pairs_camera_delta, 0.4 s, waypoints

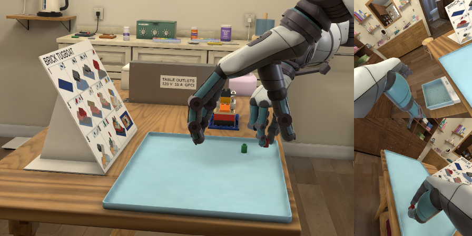R 228 51 1514, -5 98 21, -75 10 -65, 1, tips 21 42 153, 24 74 155, 9 54 85. L 104 19 924, -3 97 23, 100 1 8, 119, tips 22 14 152, 30 -130 154, 6 -130 154. Base. Camera 438, 4 -97 -23

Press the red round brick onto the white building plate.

R: position x=-8 y=-72 z=+45 grip=-1 thumb thumb_x=+1 thumb_y=+7 thumb_z=-2 index index_x=+1 index_y=-7 index_z=-2 middle middle_x=+0 middle_y=+0 middle_z=-6 | L: position x=+0 y=+0 z=-1 rotation rx=-0.1 ry=+0.2 rz=+0.0 | base forward=+0 left=+0 turn_left=+0.0
